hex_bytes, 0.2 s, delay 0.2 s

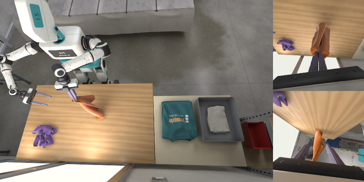R -869 1106 363, 91 38 -18, 16 7 98, 69. L -504 898 302, -3 94 -35, 98 9 16, 4. Base. Camera 1316, -8 93 36, 100 8 0

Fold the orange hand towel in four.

8247FC8027FE7EB80776B89070E83E8148277DFFFF800800800
